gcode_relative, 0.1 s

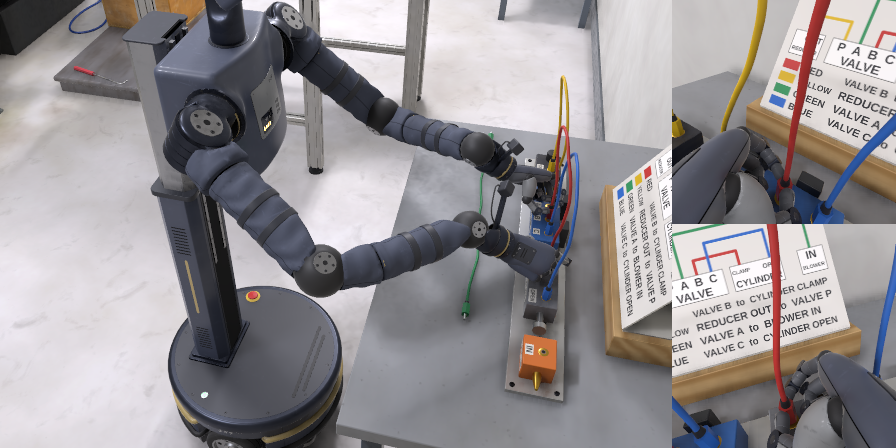R 750 -67 69, 38 65 -66, 88 -47 5, 3, tips 19 34 105, 19 59 107, 6 46 62, -10 44 55, -22 42 51. L 746 62 74, 53 -49 -69, -69 -72 -2, 4, tips 19 -33 106, 18 -58 108, 7 -45 62, -10 -43 55, -22 -42 51. Base. Camera 596 -1118 1057, -21 71 -68, 96 27 -1

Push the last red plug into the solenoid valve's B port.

T1 G91 G1 X-0.2 Y0.1 Z-3.2 A-0.9 B0.3 C0.0 S0.0
T2 G91 G1 X0.1 Y0.2 Z-2.7 A0.0 B0.0 C0.0 S0.0
T2 M100 (thumb) 0.0 -1.5 -1.0
T2 M100 (index) 0.4 1.5 -1.1
